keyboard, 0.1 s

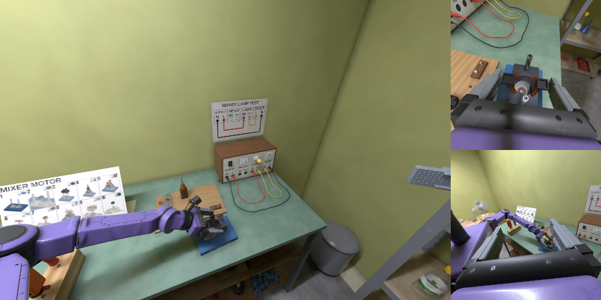R 265 146 129, -91 7 41, 41 -1 91, 94. L -46 595 419, 75 57 34, 41 0 -91, 94. Base. Camera 1510, 0 50 87, 100 0 0

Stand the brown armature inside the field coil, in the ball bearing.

L> a1 r11 w1
